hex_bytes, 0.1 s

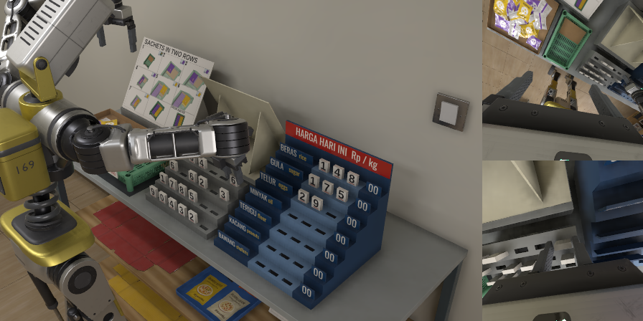R -40 904 1362, 18 96 19, 71 0 -70, 37. L -393 573 1614, 0 100 0, 88 0 -47, 110. Base. Camera 1043, -1 53 85, 100 2 0

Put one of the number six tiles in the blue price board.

7FF800805800800800AA6800800800800800800000800800800
